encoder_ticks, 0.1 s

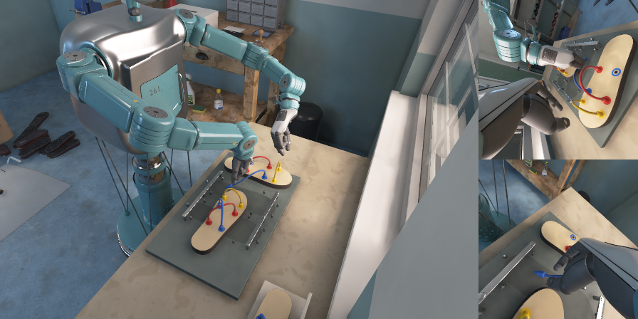R joints 92 18 -111 80 102 -54 -32, 468 -59 65, -9 -34 -93, -1 94 -34, 8, tips 15 30 124, 16 63 125, 6 44 75. L joints 72 29 -67 77 92 -56 -72, 587 75 151, 39 -10 -92, 18 98 -4, 9, tips 15 -30 124, 15 -64 126, 7 -44 74. Torso joints 296. Base. Camera 806 -745 817, -33 68 -65, 89 46 3
3090,2248,789,2954,3209,1429,1688,8,15,30,124,16,63,125,6,44,75,2868,2382,1280,2930,3092,1413,1228,9,15,-30,124,15,-64,126,7,-44,74,296,0,0,2048

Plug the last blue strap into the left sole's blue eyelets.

3068,2255,783,2951,3191,1448,1676,8,15,30,124,15,64,126,6,43,74,2868,2383,1280,2930,3092,1413,1228,9,15,-29,125,15,-65,126,7,-43,74,296,0,0,2048
